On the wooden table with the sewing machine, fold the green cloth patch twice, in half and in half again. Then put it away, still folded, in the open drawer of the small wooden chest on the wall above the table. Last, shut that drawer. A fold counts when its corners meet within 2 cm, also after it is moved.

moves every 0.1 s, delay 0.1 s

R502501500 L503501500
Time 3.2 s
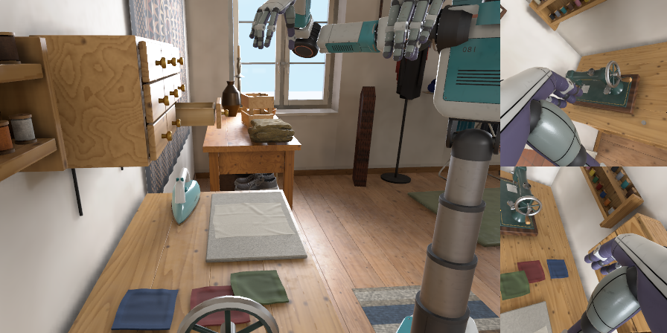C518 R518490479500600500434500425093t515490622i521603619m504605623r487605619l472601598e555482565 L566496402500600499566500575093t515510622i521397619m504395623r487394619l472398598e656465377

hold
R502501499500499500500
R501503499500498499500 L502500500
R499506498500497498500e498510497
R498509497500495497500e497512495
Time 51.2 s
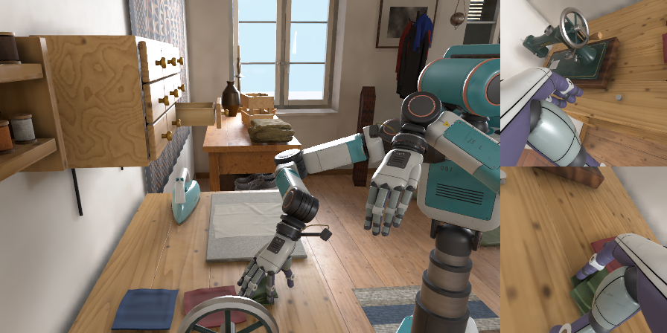C518 R515634423500600500428500431093t521495622i521573624m504642605r484635599l464618585e538585523 L566574402501600500566500575093t515510622i521397619m504395623r487394619l472398598e642564373

R502480499e497490501
R502481499
R502482499
R502489499
hold
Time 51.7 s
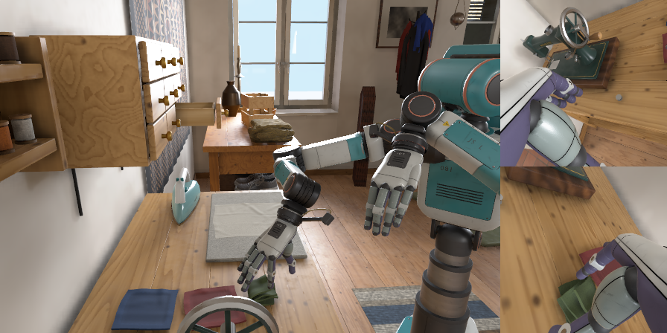C518 R515623422500600500428500431093t521495622i521573624m504642605r484635599l464618585e536581522 L566573402500600499566500575093t515510622i521397619m504395623r487394619l472398598e642564373

hold
hold
R500500501501493500500t494498500i500519498m500473515r502481514l504492508
R498499502502486499500t494502500m500458518r504462520l508481515
R497499503503484499500t495506500m500460513l507480515
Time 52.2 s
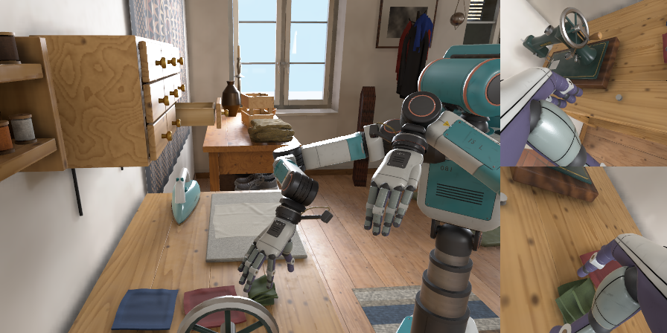C518 R515623423501600502435502424093t517495622i521588623m504619619r486617613l468609593e536580523 L566574402500600499566500575093t515510622i521397619m504395623r487394619l472398598e642564373

R498500502503483499500t498507500m500474504r502479507l504484510
R498500502503483499500t499504501i500497500m500497501r500490501
R497500503503484500500t500494500i500501500m500499501r500498500l501500500
R498500503503484500500t500496500m500497501r500497500l501500500
R498500502503483499500t500502500m500495500l500499500
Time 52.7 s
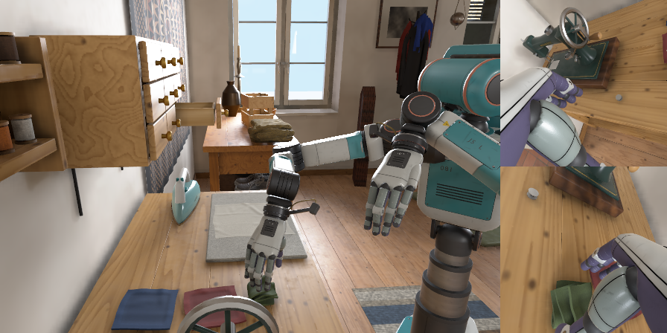C518 R513623424500600508460507409082t515498623i521591622m504598623r487595619l472595602e536578524 L566574402500600499566500575093t515510622i521397619m504395623r487394619l472398598e642564373

R498499502503483499500t500503500l500498501
R498500503503484499500t500503499m500498499
R498500503503484499500t500507500i500495501
R498500502503483499500t501518500i500490502m500495500
R499500502503483499500t500499500i500501500m499500500
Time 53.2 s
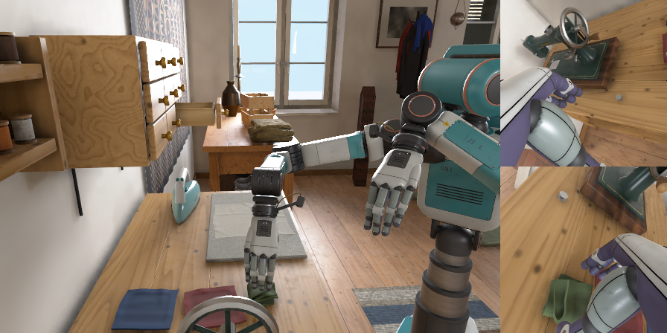C518 R510623426499599514494513401068t515508622i521588623m504592623r488593619l472593603e535578521 L566574402500600499566500575093t515510622i521397619m504395623r487394619l472398598e642564373

R499500503503484500500t500495499
R498500503503484500500m500502500
R498500502503485499500e498498487
R499500501502490500500
R501500501
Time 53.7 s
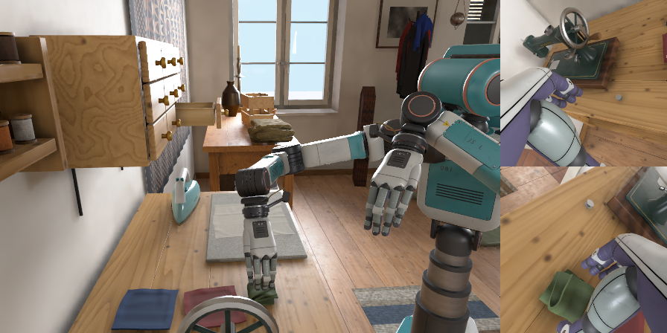C518 R508623427496598518521518404075t515503621i521593622m504593623r488593619l472593603e534577516 L566574402500600499566500575093t515510622i521397619m504395623r487394619l472398598e642564373

hold
hold
R502509499
R502518498
R502521498
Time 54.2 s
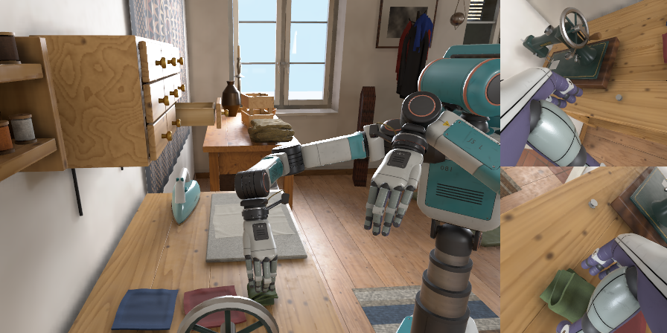C518 R509625427495598518521518404075t515503621i521593622m504593623r488593619l472593603e535577516 L566574402500600499566500575093t515510622i521397619m504395623r487394619l472398598e642564373

R501518499
R502515500
R502514501
R501509501
hold
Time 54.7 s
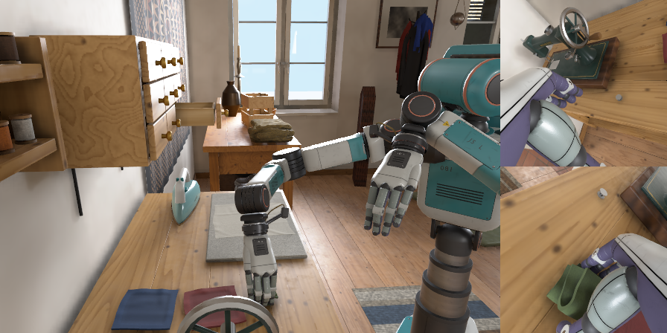C518 R508634427496598518521518404075t515503621i521593622m504593623r488593619l472593603e535581515 L566574402500600499566500575093t515510622i521397619m504395623r487394619l472398598e642564373

R502501500501500500500
hold
hold
Rt500505500m499501500
Rt501508501
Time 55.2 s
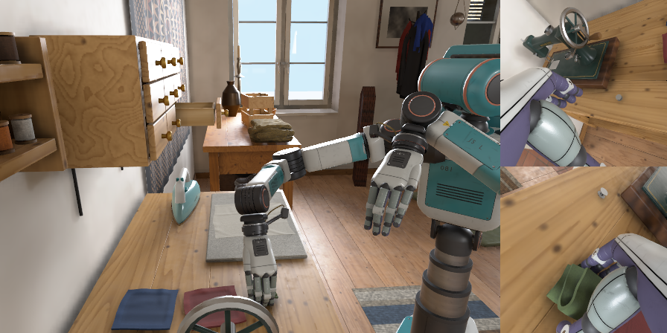C518 R508634427496598518521519404075t515503621i521593622m504592623r488593619l472593603e535581515 L566574402500600499566500575093t515510622i521397619m504395623r487394619l472398598e642564373

hold
Rt501506500
hold
hold
hold
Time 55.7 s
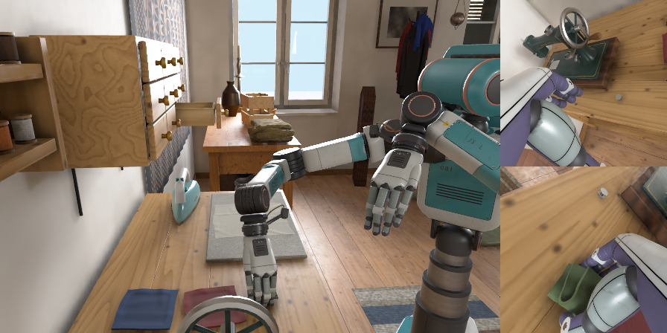C518 R508634427496598518521519404065t517513622i521593622m504593623r488593619l472593603e535581515 L566574402500600499566500575093t515510622i521397619m504395623r487394619l472398598e642564373

hold
hold
Rt501509499
Rt501510499
Rt501509499
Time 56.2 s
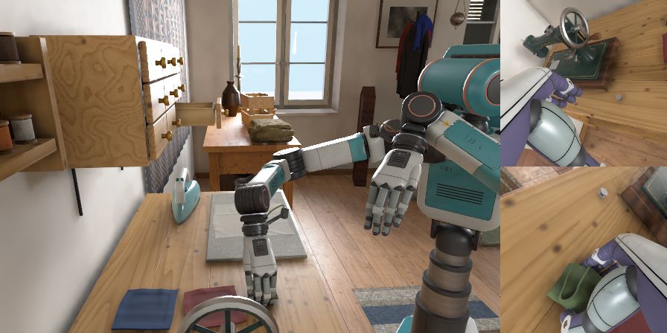C518 R508634427496598518521519404059t517519621i521593622m504593623r488593619l472593603e535581515 L566574402500600499566500575093t515510622i521397619m504395623r487394619l472398598e642564373

Rt501506499
hold
hold
hold
hold
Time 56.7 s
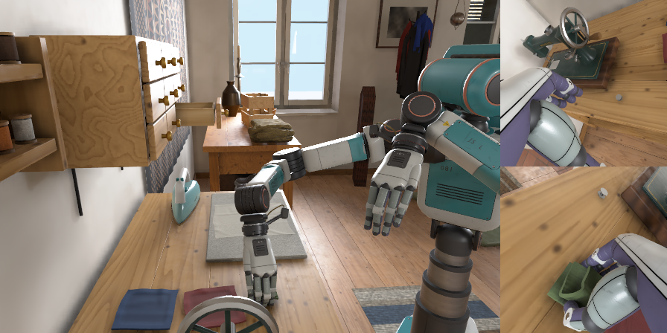C518 R508634427496598518521519404053t518525620i521593622m504593623r488593619l472593603e535581515 L566574402500600499566500575093t515510622i521397619m504395623r487394619l472398598e642564373

hold
Rt497477502
hold
Rt497481501
hold
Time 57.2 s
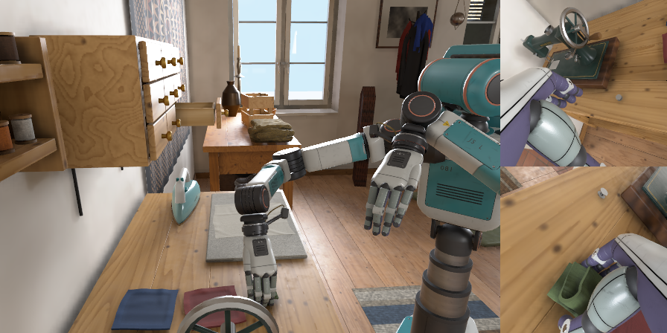C518 R508634427496598518521519404074t515504622i521593622m504593623r488593619l472593603e535581515 L566574402500600499566500575093t515510622i521397619m504395623r487394619l472398598e642564373

hold
hold
hold
hold
hold
